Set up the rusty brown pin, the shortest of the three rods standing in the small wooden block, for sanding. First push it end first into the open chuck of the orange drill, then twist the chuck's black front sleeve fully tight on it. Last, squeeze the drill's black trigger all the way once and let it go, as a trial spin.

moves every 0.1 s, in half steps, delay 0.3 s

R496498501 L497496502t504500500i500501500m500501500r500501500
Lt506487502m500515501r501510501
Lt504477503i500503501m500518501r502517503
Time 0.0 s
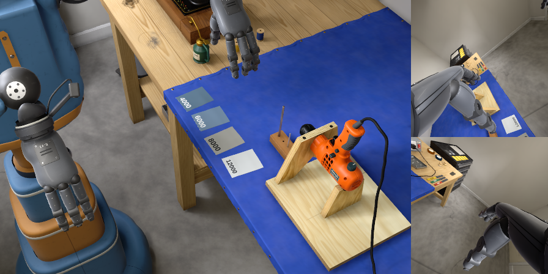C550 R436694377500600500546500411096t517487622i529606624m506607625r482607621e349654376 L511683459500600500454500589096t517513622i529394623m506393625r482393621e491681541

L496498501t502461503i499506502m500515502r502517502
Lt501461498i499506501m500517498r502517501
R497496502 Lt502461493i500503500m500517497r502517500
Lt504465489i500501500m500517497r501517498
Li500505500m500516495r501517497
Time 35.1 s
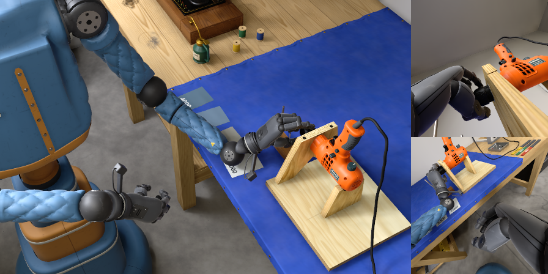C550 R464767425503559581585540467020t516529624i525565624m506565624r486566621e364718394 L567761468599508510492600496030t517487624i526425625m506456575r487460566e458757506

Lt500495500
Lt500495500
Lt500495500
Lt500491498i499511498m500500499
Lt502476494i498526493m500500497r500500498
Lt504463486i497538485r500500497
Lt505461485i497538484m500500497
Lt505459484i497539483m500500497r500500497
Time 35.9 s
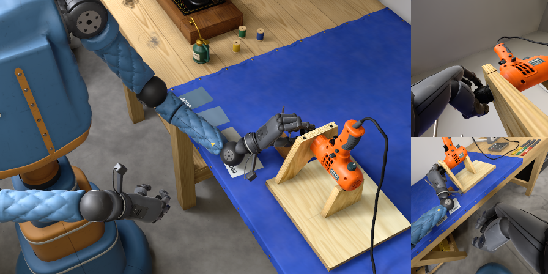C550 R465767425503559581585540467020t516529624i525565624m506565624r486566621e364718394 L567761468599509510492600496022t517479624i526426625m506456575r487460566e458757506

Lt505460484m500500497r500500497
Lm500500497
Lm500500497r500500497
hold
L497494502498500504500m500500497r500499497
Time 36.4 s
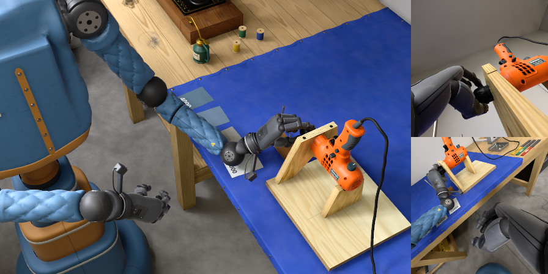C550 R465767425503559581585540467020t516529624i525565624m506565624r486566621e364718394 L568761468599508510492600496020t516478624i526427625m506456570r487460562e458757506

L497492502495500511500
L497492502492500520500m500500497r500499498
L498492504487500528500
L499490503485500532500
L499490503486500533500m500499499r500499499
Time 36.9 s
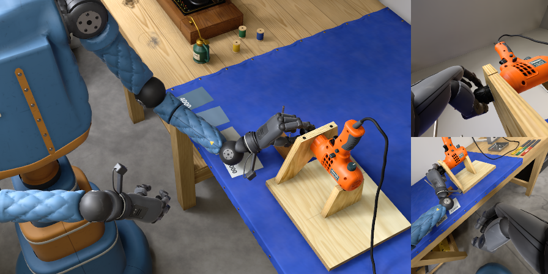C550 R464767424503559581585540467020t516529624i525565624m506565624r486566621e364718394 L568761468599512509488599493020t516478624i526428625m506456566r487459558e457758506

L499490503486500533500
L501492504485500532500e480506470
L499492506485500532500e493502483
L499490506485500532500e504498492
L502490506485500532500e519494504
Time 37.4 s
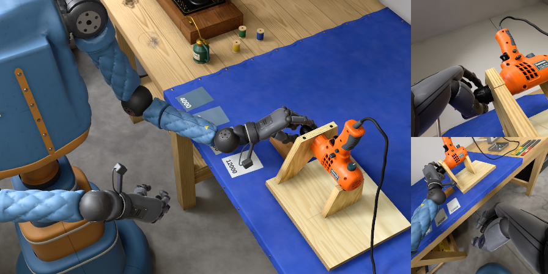C550 R464767425503559581585540467020t516529624i525565624m506565624r486566621e364718394 L568761468589544504458588477021t516478624i526428625m506455564r487458556e447761502

L502492506486500533500e526492507
L501492504486500533500
L501492504486500533500
L502492506485502532500
L502494506485502532500t507459483r500499500
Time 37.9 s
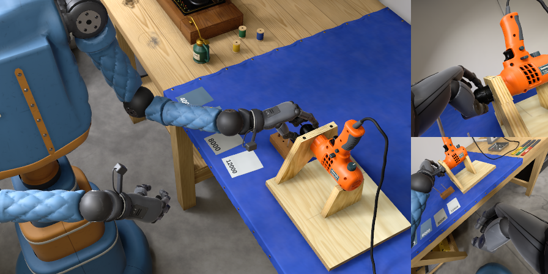C550 R464767425503559581585540467020t516529624i525565624m506565624r486566621e364718394 L568760469572569495434566465021t516479624i526428625m506455564r486458556e449761500

L502494506486500533500
L502494506486500533500
L502494506484500534500
L502494506484502534500
L502494506485502532500e545472492
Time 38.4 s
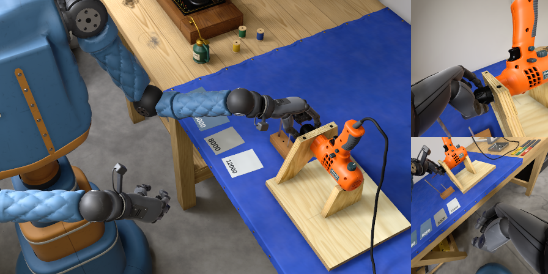C550 R464767425504559580585540467020t516529624i525565624m506565624r486566621e364718394 L568760469548586482418537457021t516479624i526428625m506455564r486457556e457758498

L503494505485500532500
L503496505483500533500
L502496503483502533500e547466498
L502496506485502532500
L502496506485502532500
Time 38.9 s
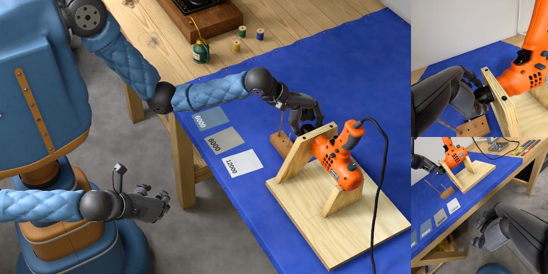C550 R464767425504559580585540467020t516529624i525565624m506565624r486566621e364718394 L568760469520593468412503453021t516479624i526428625m506455564r486457556e467751494

L503496505485500532500
L503498505483500533500
L501498504483502533500
L501498504485502532500
L502498503485502532500
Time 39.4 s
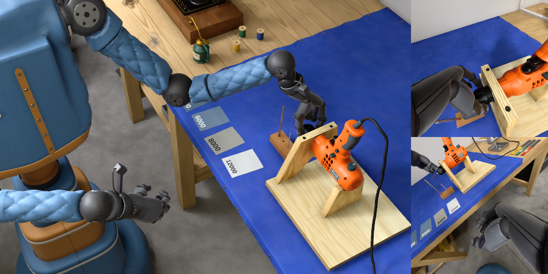C550 R464767424504559581585540467020t516529624i525565624m506565624r486566621e364718394 L569760469495589455415472455021t516479624i526428625m506455564r486457556e479742492

L502498503482502531500
L501498504482500531500
L502498503484500530500
L501498504487502523500
L498496504489502517500t509458483
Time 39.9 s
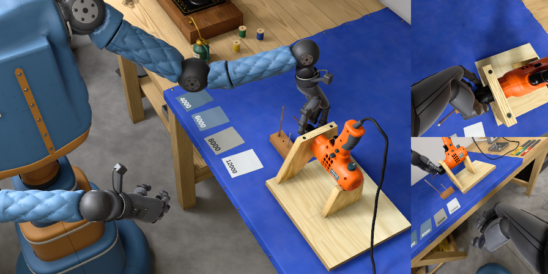C550 R464767425504559580585540467020t516529624i525565624m506565624r486566621e364718394 L569760469466573440431438464021t516479624i526428625m506455564r486457556e490728492

L497496502494502509500
hold
hold
Lt507461486i497534486
Lt503482496i498516496
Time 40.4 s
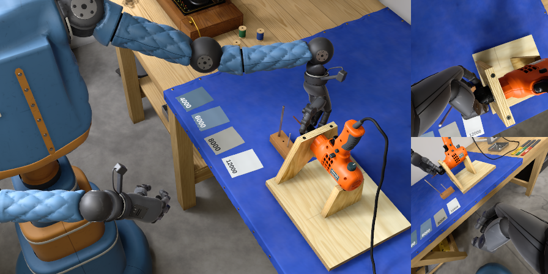C550 R464767425504559580585540467020t516529624i525565624m506565624r486566621e364718394 L569761469454560434443424470021t516479624i526429624m506455564r486457556e498714496

L497494502498500501500t500501500i500500501
Li500499500
Lt500501500i500498500
Lt500501499i500498499
Lt500503500i500497500
Lt501509499i501490500m500501505r500502504
Lt502507500i501491501m500500506r500503506
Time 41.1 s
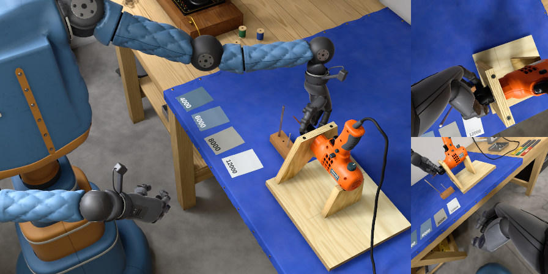C550 R465767425503559581585540467020t516529624i525565624m506565624r486566621e364718394 L570760469454560434443423470025t515482624i526426625m506455564r486457556e498712496

Lt501503500i500496500m500500506r500502507
Li500501500m500500506r500501506
Li500503500m500501505r500500504
Lt500499500m500501504r500500503
Lm500500502
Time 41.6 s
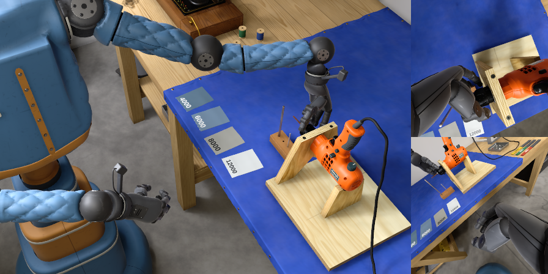C550 R464767425504559581585540467020t516529624i525565624m506565624r486566621e364718394 L570760469454559434443423470036t517489623i527418625m506455570r487460563e498712497

hold
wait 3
L491496501
hold
hold
L494494502504500492500
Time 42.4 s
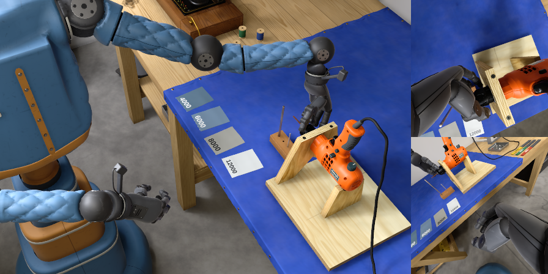C550 R464767425504559581585540467020t516529624i525565624m506565624r486566621e364718394 L569760469454559434443423470033t517488623i527420625m506456575r487460567e498712497

L494494502509500484500
L492494498512500478500
L492492498514500471500
L492494498515500468500
L493494500515500468500
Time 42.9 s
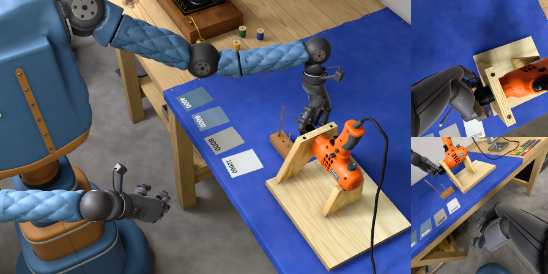C550 R465767425503559580585540467020t516529624i525565624m506565624r486566621e364718394 L569760469457563436440426468033t517488623i527420625m506456575r487460567e495719495

L493494500517500467500
L492494498517500467500
L492494498516500470500
L492494498516500470500
L492496498515500468500
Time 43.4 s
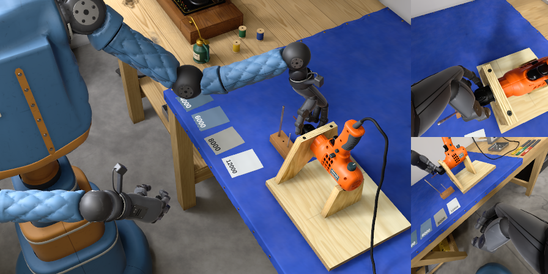C550 R464767425503559581585540467020t516529624i525565624m506565624r486566621e364718394 L569760469480583448421455459033t517488623i527420625m506456575r487460567e484735492

L492496498515500468500
L492496498517500467500
L492496498517500467500
L494498499515500468500e466526521
L494498499515500468500
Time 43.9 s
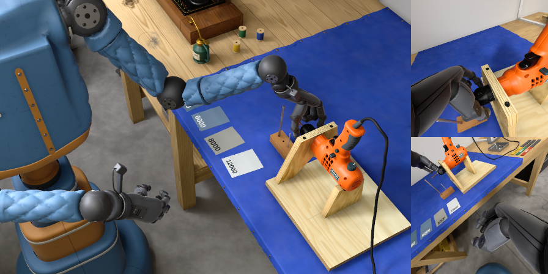C550 R464767425503559581585540467020t516529624i525565624m506565624r486566621e364718394 L568760469507592461412487454033t517488623i527420625m506456575r487460567e474746494

L492498498518500469500
L492498498518500469500
L492498498515500468500
L493498500515500468500
L492500498517500467500
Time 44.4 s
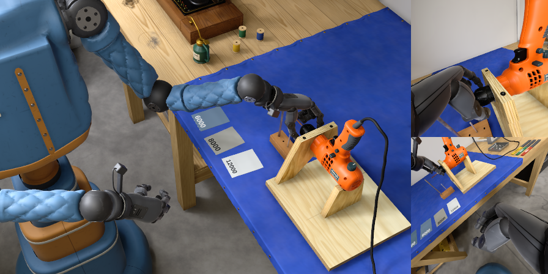C550 R464767425503559580585540467020t516529624i525565624m506565624r486566621e364718394 L568760469533591475413519454033t517488623i527420625m506456575r487460567e463754499

L494500499517500467500
L494500499515500468500
L493500500515500468500
L493500500517500467500e479508504
L493502500517500467500
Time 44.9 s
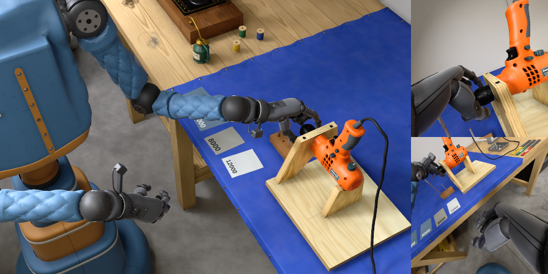C550 R464767425503559581585540467020t516529624i525565624m506565624r486566621e364718394 L567760469559580489424551460033t517488623i527420625m506456575r487460567e454759501

L494502499517500467500
L494500499517500467500
L494500499517500467500
L496500501515500468500
L497500502515500468500
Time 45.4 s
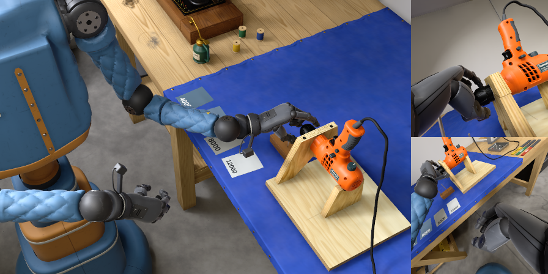C550 R464767425504559580585540467020t516529624i525565624m506565624r486566621e364718394 L567761469581559500444577471033t517488623i527420625m506456575r487460567e448761503

L496500501517500467500
L496500501517500467500
L497500499515500468500
L497498499511500476500
L496496501507500486500
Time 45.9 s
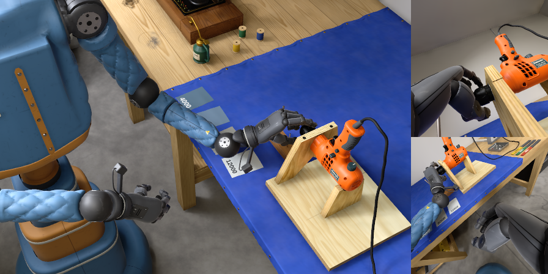C550 R464767425504559580585540467020t516529624i525565624m506565624r486566621e364718395 L567761469596528508473595486033t517488623i527420625m506456575r487460567e453759508

L497496502504500492500
hold
hold
hold
hold
